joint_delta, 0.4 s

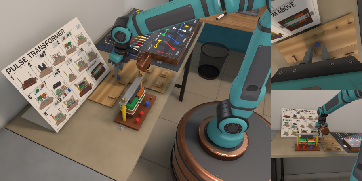R joints 17 -3 118 -4 56 -158, 598 -178 56, 14 -11 -98, -60 -80 0, 27. Camera 575 638 726, -5 -71 -70, -100 8 0

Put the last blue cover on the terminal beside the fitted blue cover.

R501503506501491494500
